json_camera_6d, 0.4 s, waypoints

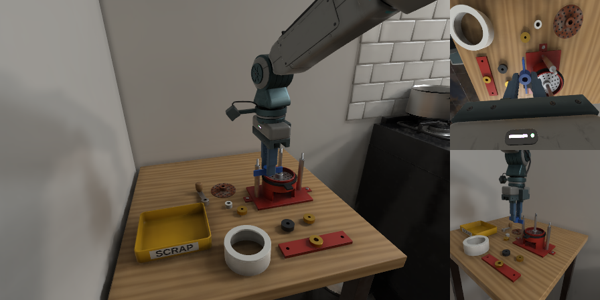R 107 42 574, 4 91 40, -22 -38 90, 23. Camera 407, -4 -91 -41
{"arm": {"position": [0.107, 0.042, 0.574], "rotation": [-0.974, 0.126, -0.190, -0.224, -0.383, 0.896], "gripper": 0.023}}

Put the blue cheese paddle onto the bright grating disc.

{"arm": {"position": [0.147, -0.035, 0.611], "rotation": [-0.974, 0.127, -0.188, -0.223, -0.384, 0.896], "gripper": 0.013}}
